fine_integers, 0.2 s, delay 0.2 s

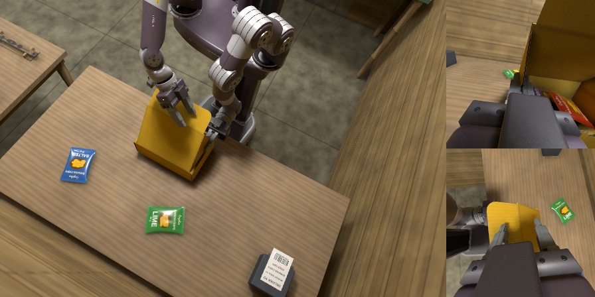R 423 102 270, 8 59 -81, 97 14 20, 57. L 420 179 124, 99 10 8, 10 -99 -3, 6. Base. Camera 778 423 1114, -37 -17 -91, -58 81 8
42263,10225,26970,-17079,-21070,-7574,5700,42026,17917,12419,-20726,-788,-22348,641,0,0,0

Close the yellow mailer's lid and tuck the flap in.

41731,10092,20891,-16983,-21357,-8166,5756,42128,17891,12551,-20689,-802,-22366,427,2,13,0
